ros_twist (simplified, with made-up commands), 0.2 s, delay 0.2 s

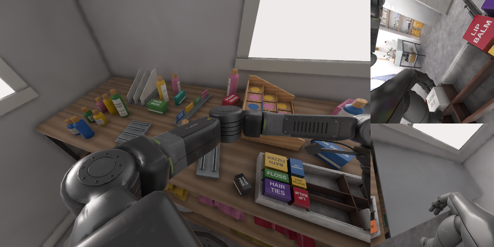R 514 -341 282, 0 1 -100, 94 -34 -1, 56, tips 15 11 124, 24 82 125, 6 82 125, -10 40 66, -21 39 59. L 474 -138 69, 25 -45 -86, 88 48 0, 42, tips 14 -18 124, 24 -75 125, 6 -75 125, -10 -43 56, -22 -42 51. Base. Head 52 40. Camera 109 65 497, 39 60 -70, 78 -62 -10

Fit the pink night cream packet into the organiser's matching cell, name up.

right_twist: {linear: {x: 0.000, y: 0.000, z: 0.000}, angular: {x: 0.00, y: 0.00, z: 0.00}}
right_gripper: {position: 0.056}
right_thumb: {thumb_x: 0.000, thumb_y: 0.000, thumb_z: 0.000}
right_index: {index_x: 0.000, index_y: 0.000, index_z: 0.000}
right_middle: {middle_x: 0.000, middle_y: 0.000, middle_z: 0.000}
right_ring: {ring_x: 0.000, ring_y: 0.000, ring_z: 0.000}
right_little: {little_x: 0.000, little_y: 0.000, little_z: 0.000}
left_twist: {linear: {x: -0.014, y: 0.100, z: 0.093}, angular: {x: 0.05, y: 0.05, z: 0.27}}
left_gripper: {position: 0.062}
left_thumb: {thumb_x: 0.000, thumb_y: 0.006, thumb_z: 0.000}
left_index: {index_x: 0.000, index_y: -0.008, index_z: 0.000}
left_middle: {middle_x: 0.000, middle_y: -0.010, middle_z: 0.000}
left_ring: {ring_x: 0.000, ring_y: 0.007, ring_z: 0.020}
left_little: {little_x: 0.005, little_y: 0.007, little_z: 0.019}
cmd_vel: {linear: {x: 0.000, y: 0.000}, angular: {z: 0.00}}
head: {pan: 0.00, tilt: 0.00}
